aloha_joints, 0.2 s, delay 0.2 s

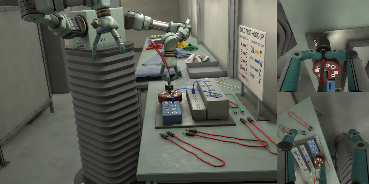R joints 121 56 -104 116 130 -106 -78, 475 -291 367, 25 -4 -97, -95 17 -26, 142, tips 0 -82 147, 71 41 147, -71 41 147. L joints 68 50 -87 125 104 -101 -9, 373 198 103, -3 -6 -100, 44 90 -7, 10, tips 0 14 131, 9 -6 131, -12 -7 132. Torso joints 455. Base. Camera 1413 -1086 561, -68 67 -29, 72 69 -8
[1.189, 0.864, -1.519, 2.189, 1.820, -1.766, -0.154, 0.07, 0.000, 0.014, 0.131, 0.009, -0.006, 0.131, -0.012, -0.007, 0.132, 2.104, 0.972, -1.810, 2.025, 2.267, -1.852, -1.354, 1.00, 0.000, -0.082, 0.147, 0.071, 0.041, 0.147, -0.071, 0.041, 0.147, 0.455, 0.000, 0.000, 0.000]

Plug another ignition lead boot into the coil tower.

[1.192, 0.866, -1.519, 2.190, 1.824, -1.769, -0.153, 0.00, 0.000, -0.002, 0.119, -0.011, 0.006, 0.111, 0.011, 0.006, 0.110, 2.105, 0.972, -1.810, 2.026, 2.267, -1.852, -1.353, 1.00, 0.000, -0.082, 0.147, 0.071, 0.041, 0.147, -0.071, 0.041, 0.147, 0.455, 0.000, 0.000, 0.000]
